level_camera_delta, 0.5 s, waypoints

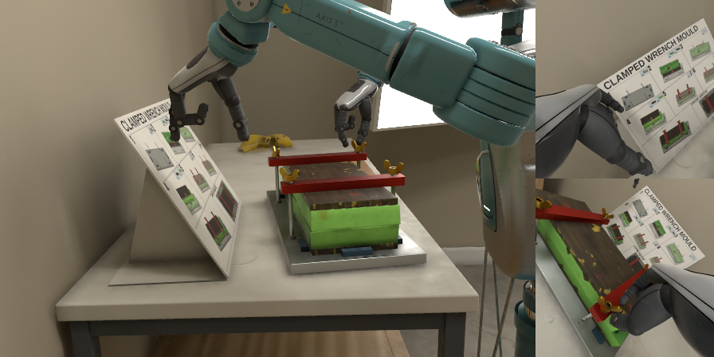R 185 184 1081, 0 100 0, -92 0 -40, 10, tips 15 29 124, 15 66 125, 6 43 69. L -93 98 699, 5 94 34, 98 2 -20, 62, tips 15 5 124, 15 -99 125, 6 -43 74. Base. Camera 1136, -1 24 97, 100 5 0

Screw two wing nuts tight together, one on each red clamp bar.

R500466499500500500501t500500500i500499500m500500505 L500500500500500500499t500500500i500500500m500500500 B500500500
